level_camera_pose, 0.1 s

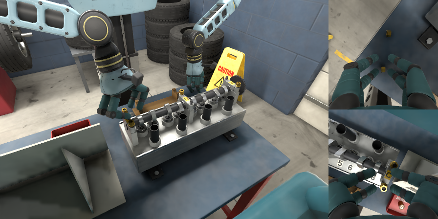R -89 333 352, 23 96 -18, -61 0 -79, 26, tips 19 -21 109, 19 21 109, -19 21 109, -19 -21 109. L 146 479 691, 16 98 -7, -38 0 -92, 19, tips 19 17 131, 19 -18 131, -19 -18 131, -19 17 131. Base. Camera 509, 0 66 75, 100 0 0
R478583338523596482439500421026t500500500i500500500m500500500r500500500 L537620423516598493462500408019t500500500i500500500m500500500r500500500 B500500500

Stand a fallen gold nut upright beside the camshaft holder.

Rt500501500 L536621423
